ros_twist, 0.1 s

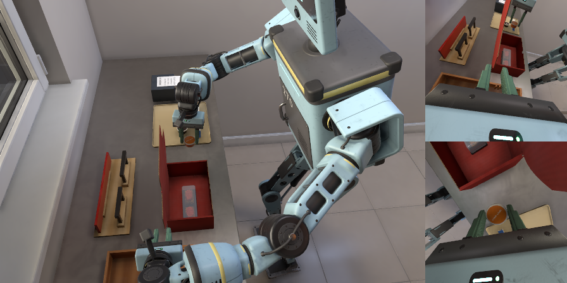R 447 -99 920, 4 14 -99, 95 -30 0, 46. L 579 319 1008, -9 -86 -50, -100 10 1, 22. Base. Camera 530 771 1841, -13 -67 -73, -98 20 0

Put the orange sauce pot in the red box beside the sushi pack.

right_twist: {linear: {x: 0.047, y: 0.216, z: 0.015}, angular: {x: -0.01, y: 0.01, z: 0.37}}
right_gripper: {position: 0.044}
left_twist: {linear: {x: 0.000, y: 0.000, z: 0.000}, angular: {x: 0.00, y: 0.00, z: 0.00}}
left_gripper: {position: 0.022}
cmd_vel: {linear: {x: 0.000, y: 0.000}, angular: {z: 0.00}}
